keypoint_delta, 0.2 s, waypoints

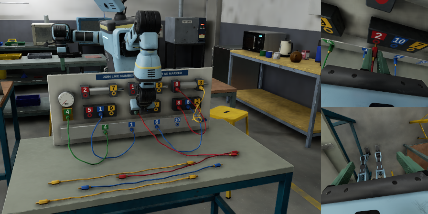R -583 345 1865, 0 100 0, -32 0 95, 110. L -104 499 1485, -24 64 73, 95 -1 31, 14. Base. Camera 671, 0 30 95, 100 -1 0

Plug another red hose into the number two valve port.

L497500506488500495514500504 B500500500
